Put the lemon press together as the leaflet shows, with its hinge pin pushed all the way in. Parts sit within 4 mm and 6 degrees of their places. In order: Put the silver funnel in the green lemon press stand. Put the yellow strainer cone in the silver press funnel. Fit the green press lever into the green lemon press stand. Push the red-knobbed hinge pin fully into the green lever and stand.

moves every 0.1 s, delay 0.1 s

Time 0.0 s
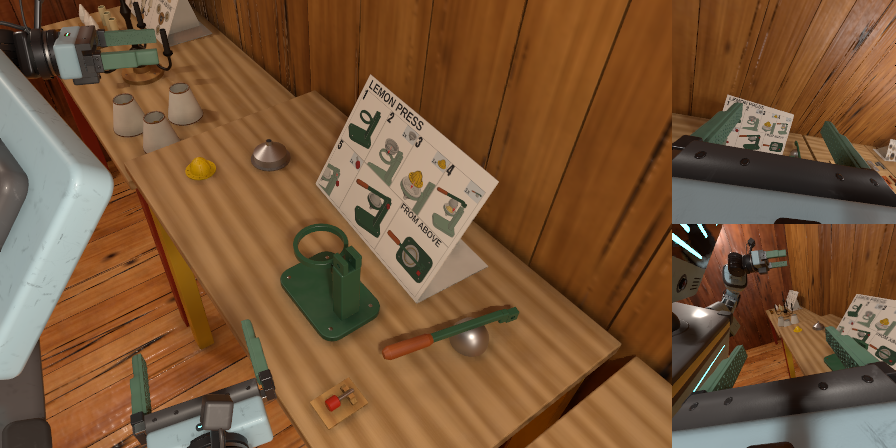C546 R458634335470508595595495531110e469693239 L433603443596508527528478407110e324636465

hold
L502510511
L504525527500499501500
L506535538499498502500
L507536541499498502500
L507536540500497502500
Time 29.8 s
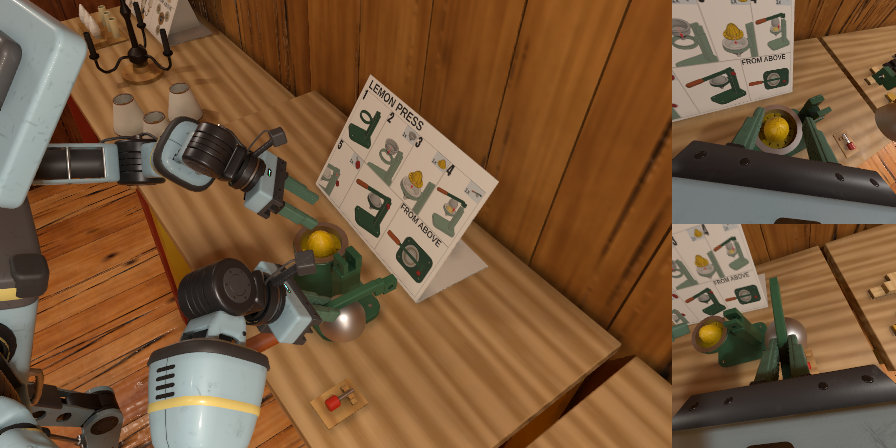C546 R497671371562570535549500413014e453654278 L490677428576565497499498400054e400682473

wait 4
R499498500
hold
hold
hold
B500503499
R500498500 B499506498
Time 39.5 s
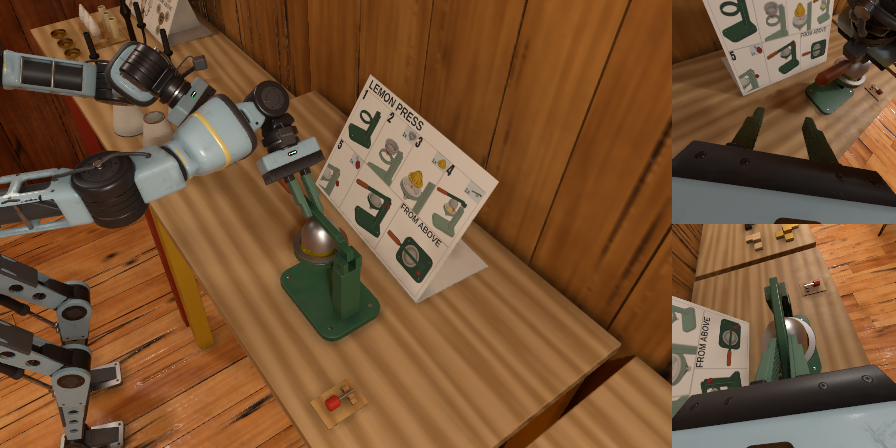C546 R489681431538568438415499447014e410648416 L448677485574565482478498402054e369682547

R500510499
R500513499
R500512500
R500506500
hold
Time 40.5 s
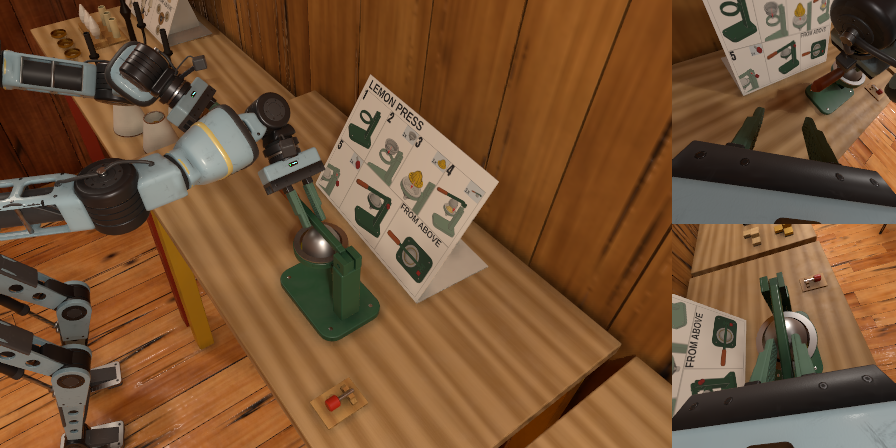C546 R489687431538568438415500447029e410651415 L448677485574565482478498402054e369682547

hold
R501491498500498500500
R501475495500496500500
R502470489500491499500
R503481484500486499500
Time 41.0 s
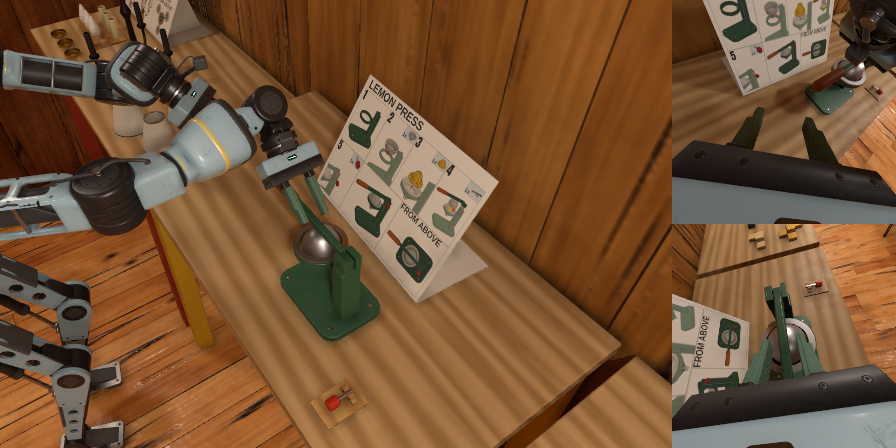C546 R490680429541568440418500443034e410649412 L448677485574565482478498402054e369682547

R504492479500483499500
R504495478500481498500
R503495478500481498503
R503495479499481499500
R503496480500481499500
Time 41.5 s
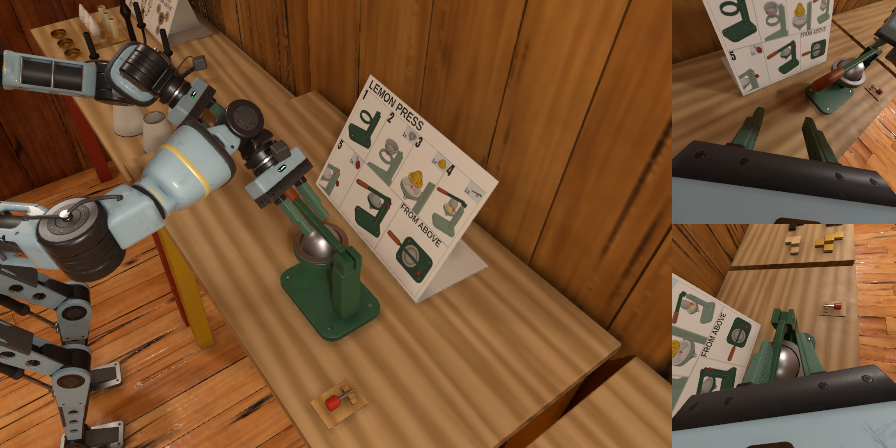C546 R491676418561567457441501419037e407647387 L448677485574565482478498402054e369682547

R503496479500481498500
R503497478500481498500
R503498478500482499500
R502499478500482499500
R502501478500481498500
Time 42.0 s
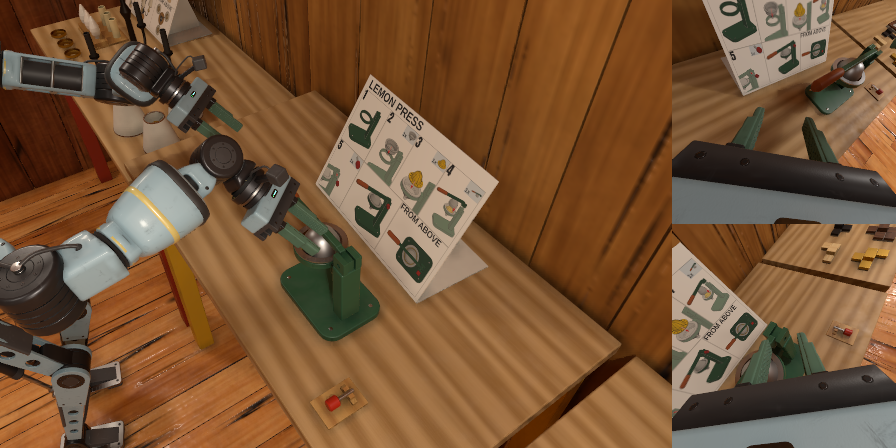C546 R493674406573565480473501404037e398649366 L448677485574565482478498402054e369682547

R502503476500481498503
R502506475500481499500
R501510474500481499500
R501514471500481499500
R501518468500481498500e479504479
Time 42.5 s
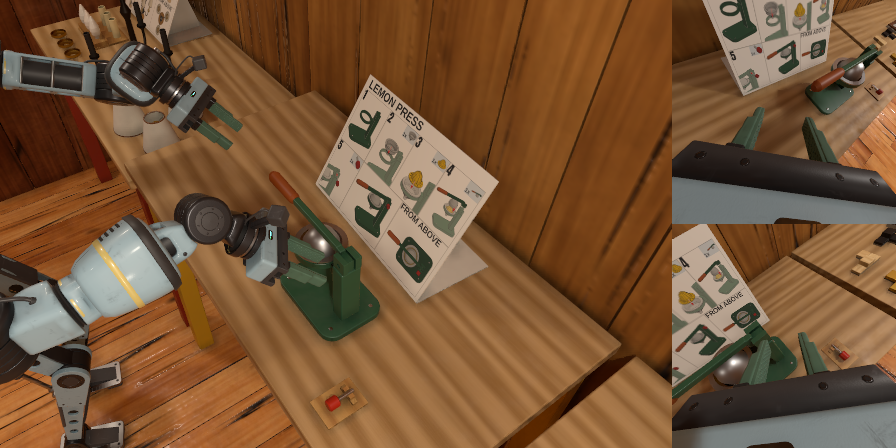C546 R493678393577563508509501400040e387652350 L448677485574565482478498402054e369682547

R501525465500482498500
R500531464500483499503
R500537464499485499500
R501539465500487499500
R500540466500488499500
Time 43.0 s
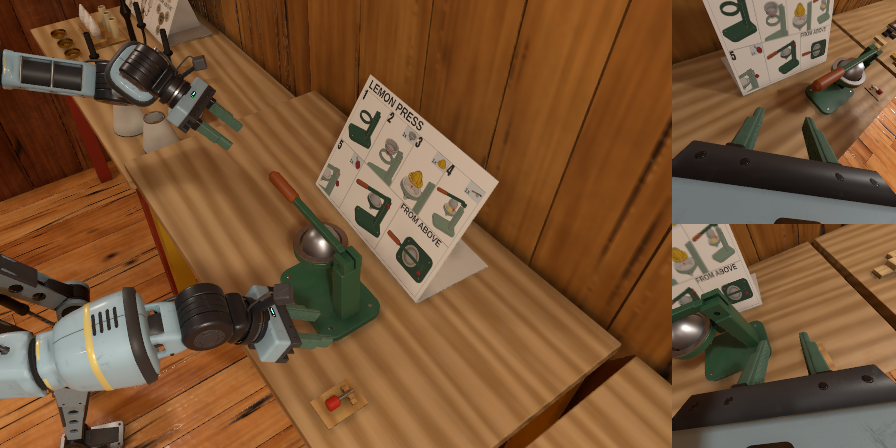C546 R493694374572562531539501408043e378657342 L448677485574565482478498402054e369682547

R500538469500488499500
R500533474499490499500
R499526480499492499500
R499518485500494500500
R500511491500497500500
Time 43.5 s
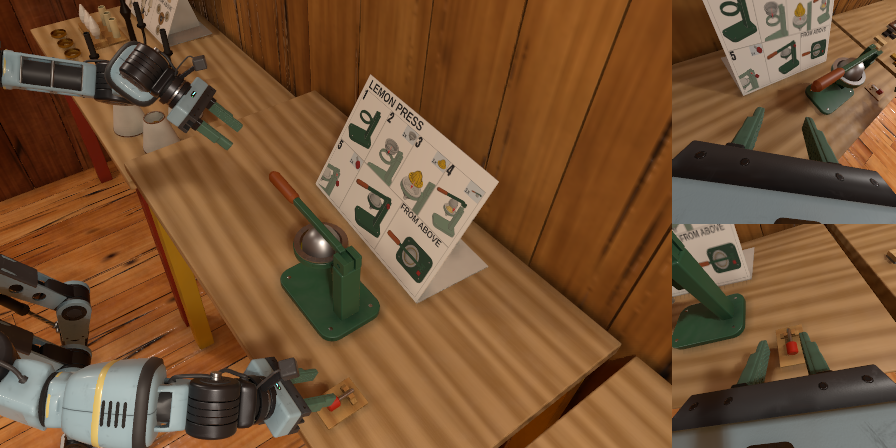C546 R492712359566561544555500417043e380665345 L448677485574565482478498402054e369682547

R500505497
hold
R500500500
hold
hold
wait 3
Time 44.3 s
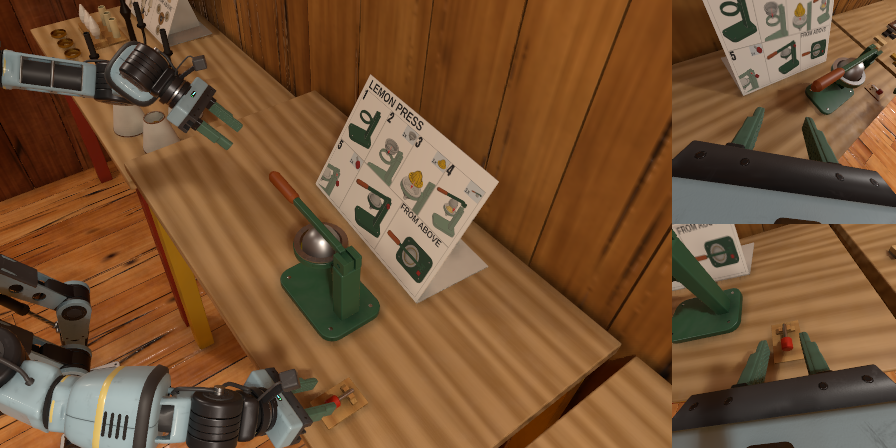C546 R492714358565561545557500418043e381667346 L448677485574565482478498402054e369682547

R501501500
hold
R500500500
hold
R500502500
R505511504
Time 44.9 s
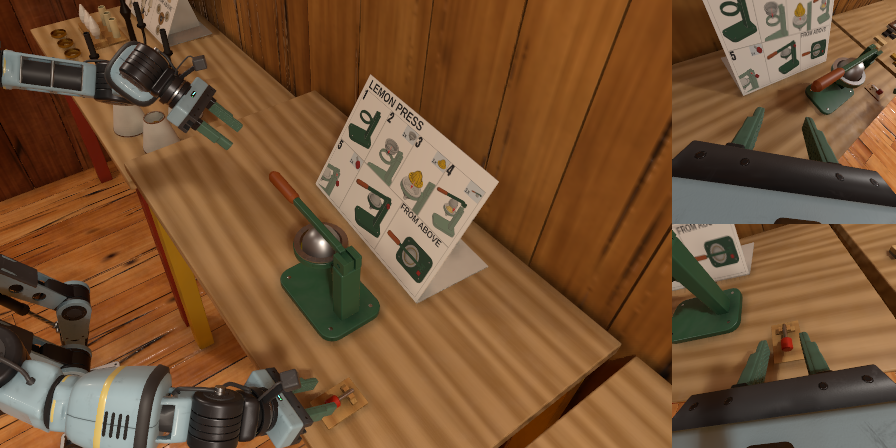C546 R492714358565561545557500418043e382667347 L448677485574565482478498402054e369682547

R509521508500501500500
R509524509
R506522506
R503520502
R502517501
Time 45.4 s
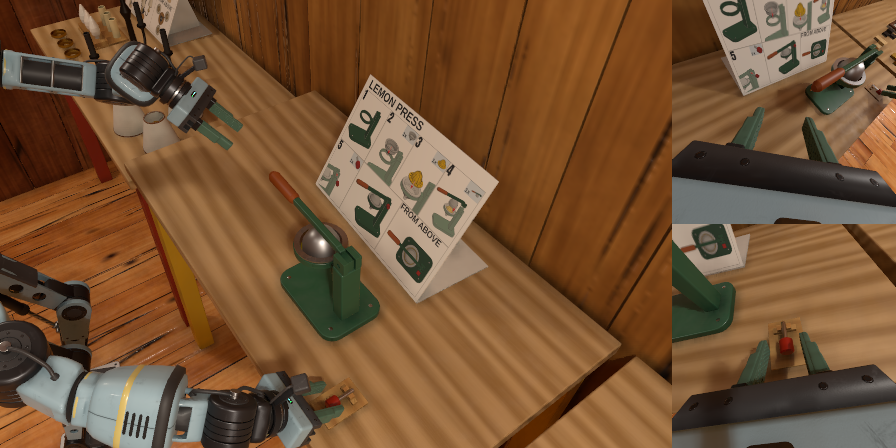C546 R496723361565561544556500417043e386672352 L448677485574565482478498402054e369682547

R501510501
hold
hold
R500501500500500500460
R500501500500500500460
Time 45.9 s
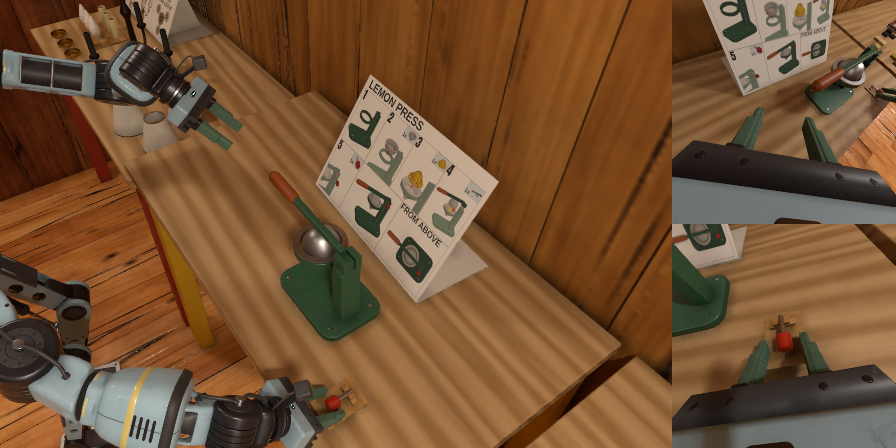C546 R496728361566561544556500417043e387675355 L448677485574565482478498402054e369682547

R500501500500500500461
hold
hold
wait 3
R499480505
R497460511
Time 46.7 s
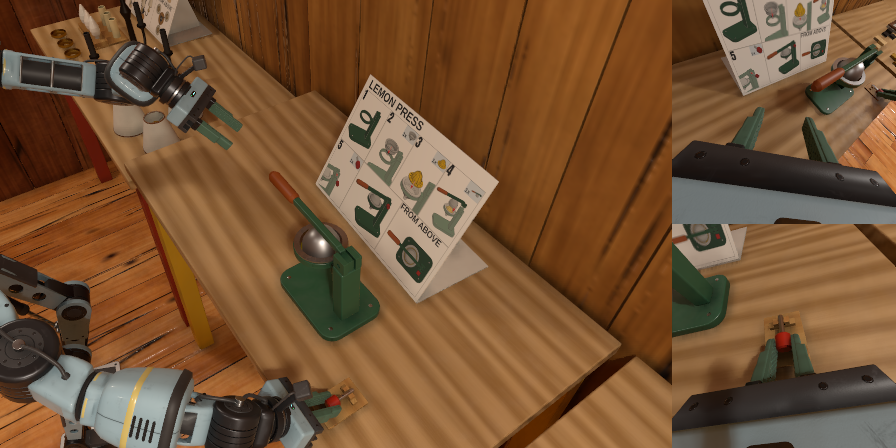C546 R496728361566561544556500417020e387675355 L448677485574565482478498402054e369682547

R493455523
R490463533
R489468539
R489468539e492480490
R488468539
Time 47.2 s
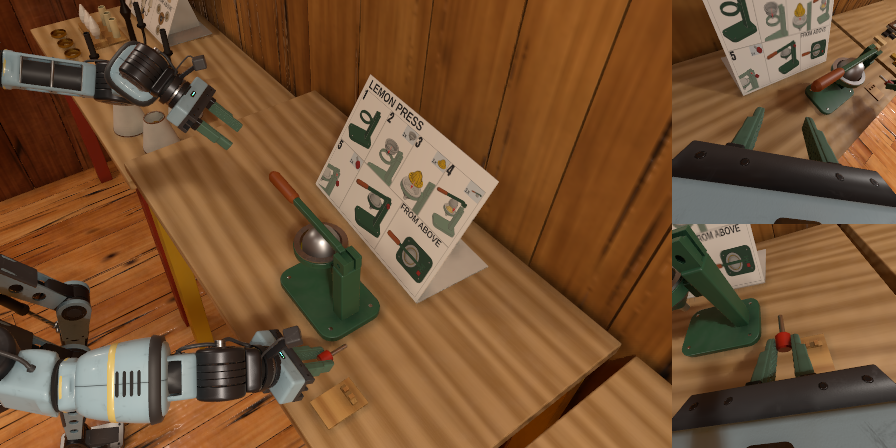C546 R493708375566561544556500417020e380664345 L448677485574565482478498402054e369682547

R488469538
R490473534501501500500
R493478528
R494484520
R496488514
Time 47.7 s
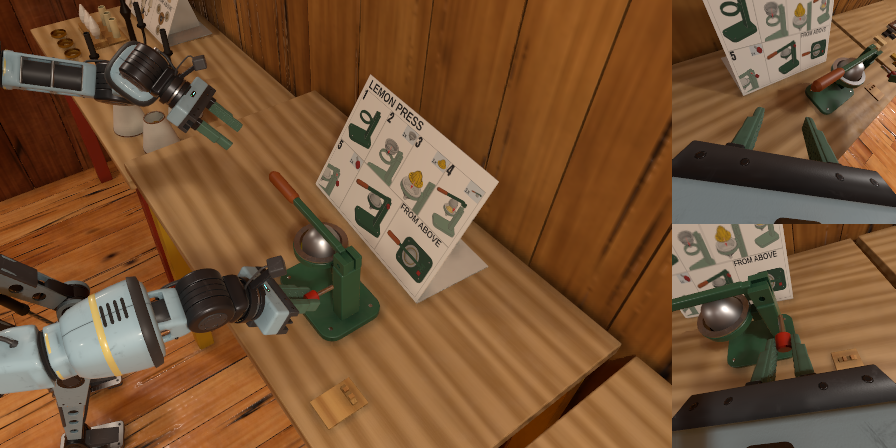C546 R488693394567561543555500416020e379657343 L448677485574565482478498402054e369682547

R498493508
hold
hold
hold
R504500504
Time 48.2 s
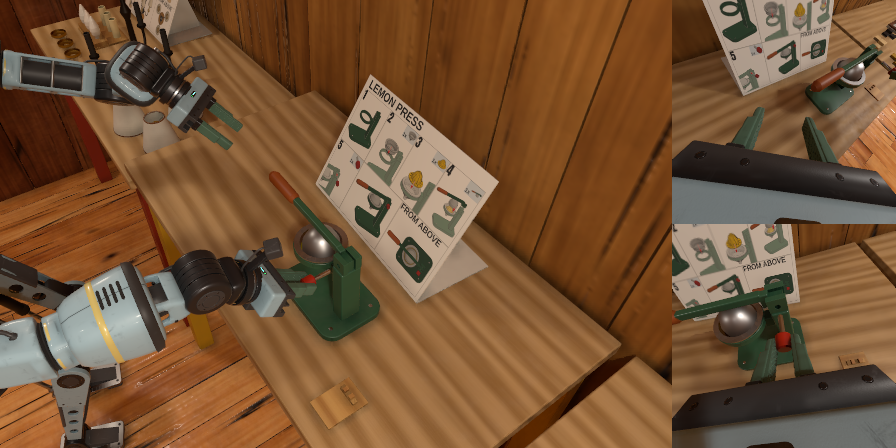C546 R487690398566561543555500416020e379656343 L448677485574565482478498402054e369682547

R508501507500499501500
R509501507
R508501505
R506500504
R505500504
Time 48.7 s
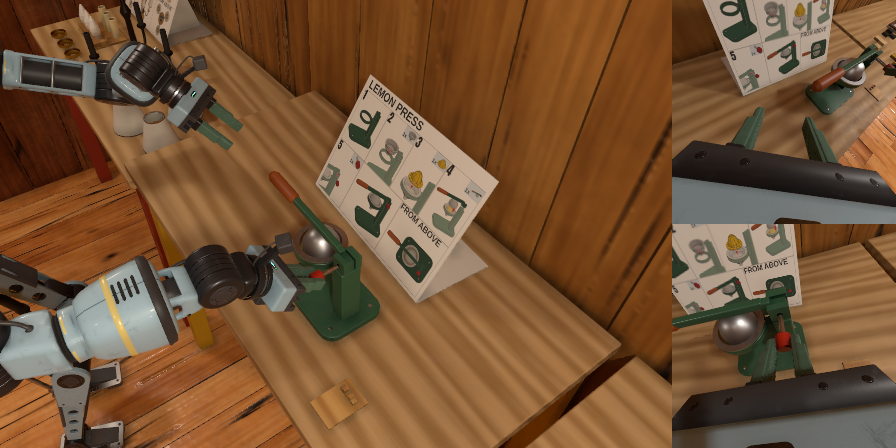C546 R491690401565561544555501417020e383656347 L448677485574565482478498402054e369682547

R504500502
hold
hold
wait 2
R504500503
R508500506
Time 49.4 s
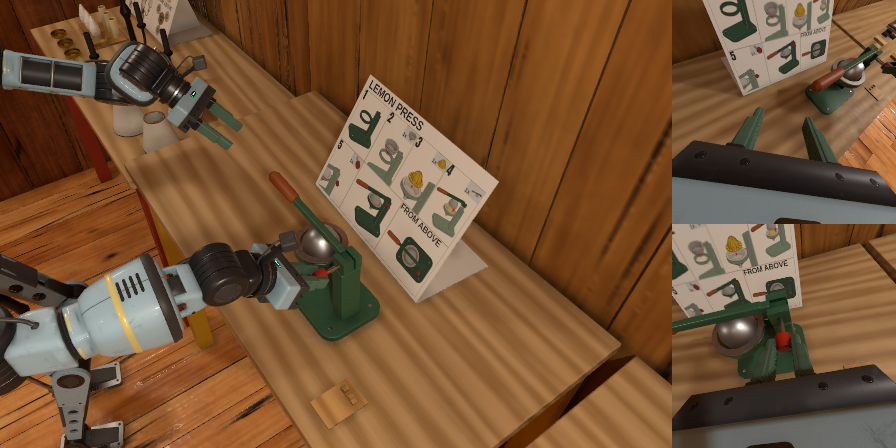C546 R492690401566561544555501417020e384656348 L448677485574565482478498402054e369682547

R510500507
R510500507
R509500507
R508499506
R505499504
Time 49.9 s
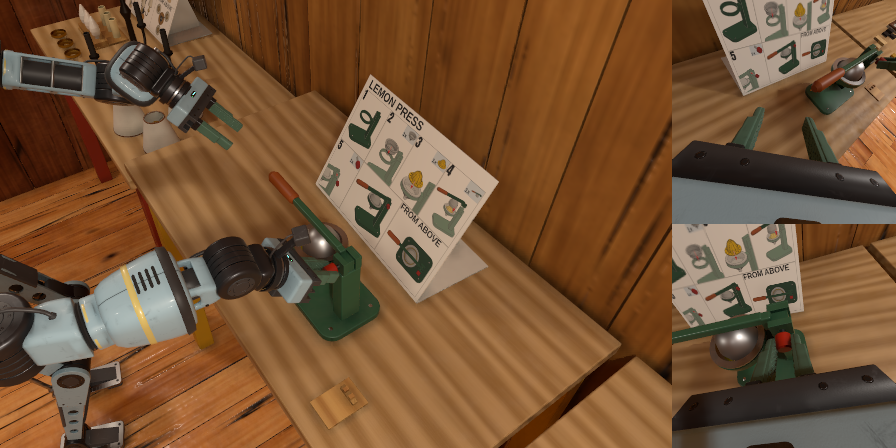C546 R497690405565561544555501417020e389657353 L448677485574565482478498402054e369682547

hold
hold
hold
R502499501500500499516
hold
R501500501
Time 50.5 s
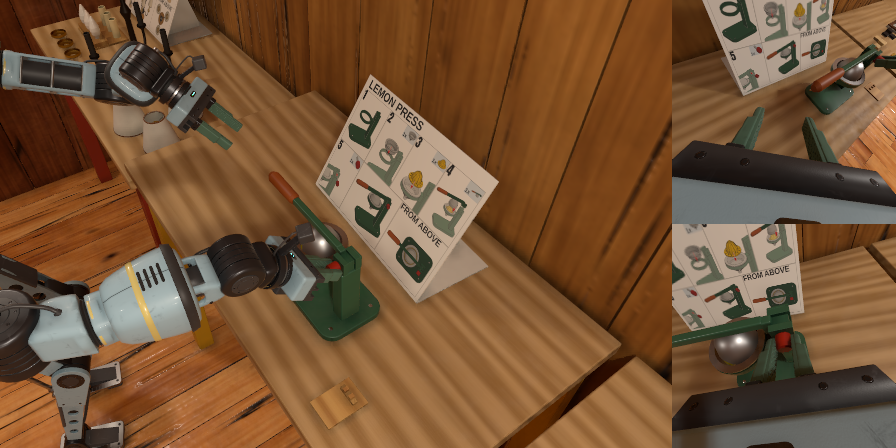C546 R498690405566561544555500417024e390657354 L448677485574565482478498402054e369682547

hold
R491493494
R478478484
R468467476
R464465475
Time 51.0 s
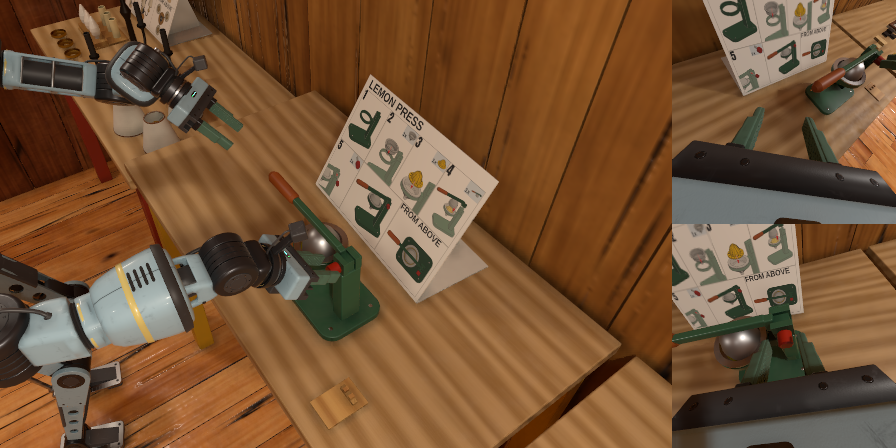C546 R494686403566561544555500417036e386655350 L448677485574565482478498402054e369682547

R471474481
R487488491
R498498499
hold
hold
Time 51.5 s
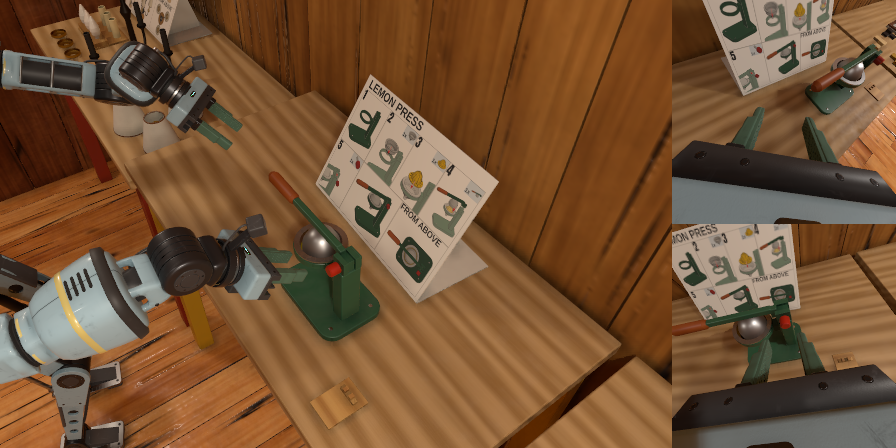C546 R482675395566561544555500417036e376653341 L448677485574565482478498402054e369682547

hold
hold
R500500500
hold
hold
